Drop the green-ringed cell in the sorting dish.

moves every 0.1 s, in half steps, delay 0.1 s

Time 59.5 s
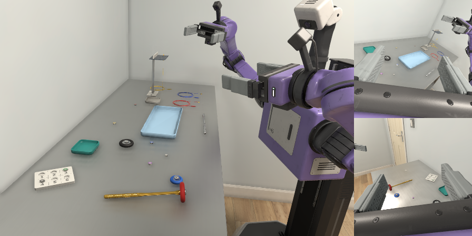C522 R517523497447507416416487552094e573561611 L534533398443507582580483557094e629583357

hold
B500500496
B500500485
B500500469
R500500504 L499500504 B500500454
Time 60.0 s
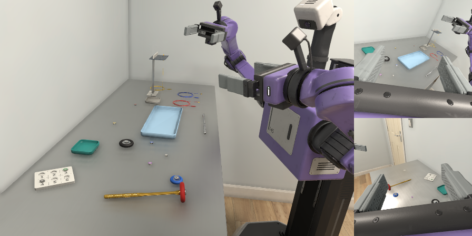C522 R517523501443507418418487556094e578561613 L530533402447507584583483554094e623583357

L498500506 B500500442
R500500504 B500500434
B500500428
L499498502 B500500425
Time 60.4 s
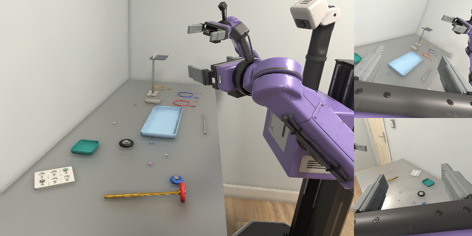C522 R521523523429507430430487570094e601561621 L515533423463507593591483537094e598583361

B500500426
B500500431
B500500440
L501500498 B500500451
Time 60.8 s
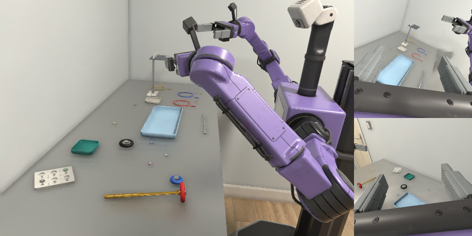C522 R529523544416507446445487583094e628561624 L503532448483507598597483518094e572583370

B500500464
B500500478
R499500497 L501500496
hold
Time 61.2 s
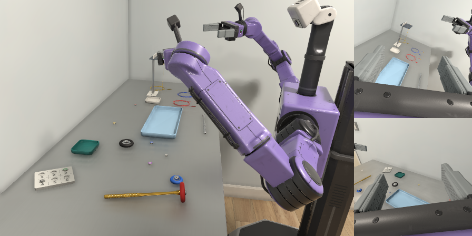C522 R533523552412507452452487587094e638561624 L500532458490507599598483511094e563583375

hold
L501500498
R500500500
hold
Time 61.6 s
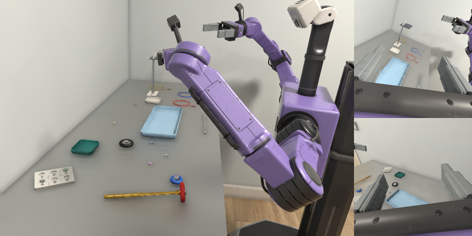C522 R533523551413507452451487586094e637561624 L500532457490507599598483511094e563583375

hold
hold
hold
L489508496497494497496
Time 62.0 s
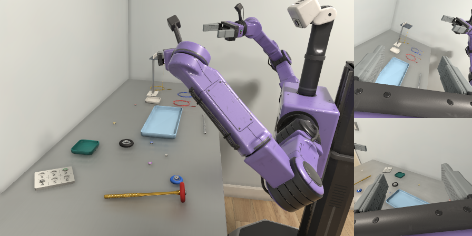C522 R533523551413507452451487586094e637561624 L500533457490507599598483511094e563583374

L476518490494486493487
L458532481487476488500
L443544475483468484492
L435552469479464483500
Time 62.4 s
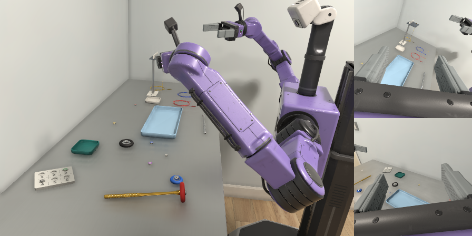C522 R533523551413507452451487586094e637561624 L495537455481513597595479522073e564584374

L430556465480462481491
L430558465478460480500
L430558465478460480492
L430558465477458482500
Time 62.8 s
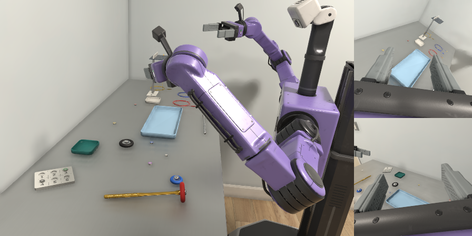C522 R533523551413507452451487586094e637561624 L484546449463527589586473543056e564584374

L431558463477458482491
L432558464478458480500
L432558464480460481492
L434558465480460481500
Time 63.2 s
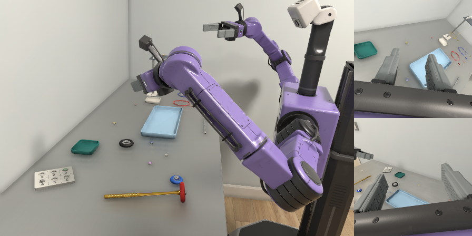C522 R533523551413507452451487586094e637561624 L473555444449541575571472564039e562583375

L435558463477460482491
L435560463477458482500
L437560464477458482492
L437562464478458480500
